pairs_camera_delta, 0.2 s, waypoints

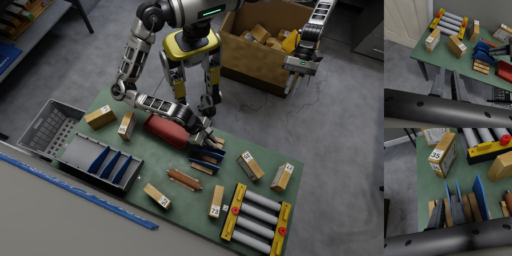R 90 66 918, 60 54 59, -39 84 -38, 14. L 373 -139 838, -21 92 34, -97 -25 7, 14. Base. Camera 987, 4 -39 -92

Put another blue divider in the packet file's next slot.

R: position x=+1 y=+2 z=+3 rotation rx=+0.0 ry=+0.0 rz=+0.1 | base forward=+0 left=+0 turn_left=+0.0
